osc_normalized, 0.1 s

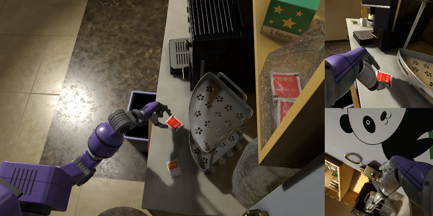R 484 -102 420, 0 100 10, 100 0 -1, 96, tips 15 -12 123, 21 106 124, 4 106 125, -13 107 122. L 395 541 48, 62 -10 -78, -15 -99 0, 25, tips 15 -19 124, 15 -74 125, 6 -43 74, -10 -40 66. Camera 522 64 1124, -13 44 -89, 99 11 -9

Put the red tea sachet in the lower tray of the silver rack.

[0.000, 0.000, 0.000, 0.000, 0.000, 0.000, -1.00, 0.000, 0.000, 0.000, 0.000, 0.000, 0.000, 0.000, 0.000, 0.000, 0.000, 0.000, 0.000, 0.000, 0.005, -0.019, -0.003, -0.005, 0.090, 0.49, 0.000, 0.000, 0.000, 0.000, 0.000, 0.000, 0.000, 0.000, 0.000, 0.000, 0.000, 0.000]
